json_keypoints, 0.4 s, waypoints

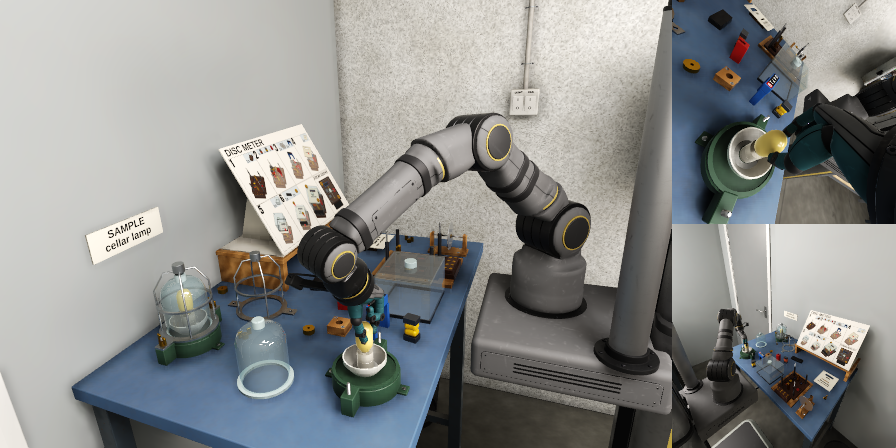R 327 289 105, -1 -1 -100, -22 -98 1, 10, tips 12 24 104, 14 56 105, 6 38 53. Base. Camera 89 897 532, 40 -85 -33, -91 -40 -6
{"arm": {"points": [328.2, 289.4, 224.8, 330.6, 303.0, 104.7, 324.2, 274.0, 105.0], "thumb": [11.9, 24.4, 103.8], "index": [13.7, 55.5, 105.0], "middle": [5.7, 37.9, 53.1]}, "base": [0.0, 0.0, 0.000]}

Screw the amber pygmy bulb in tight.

{"arm": {"points": [331.5, 288.3, 224.7, 334.7, 303.0, 104.6, 327.8, 271.9, 104.8], "thumb": [11.9, 23.3, 103.8], "index": [13.5, 56.6, 105.0], "middle": [5.7, 38.0, 53.0]}, "base": [0.0, -0.1, 0.000]}
